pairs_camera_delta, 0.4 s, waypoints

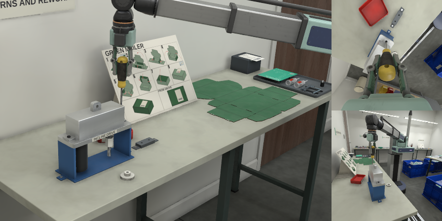R -138 -127 1632, -5 93 37, 99 11 -13, 31. Camera 1581, 5 -93 -38

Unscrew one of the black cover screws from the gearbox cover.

position x=-1 y=+1 z=-2 rotation rx=-3.0 ry=+59.1 rz=+24.0 grip=-3
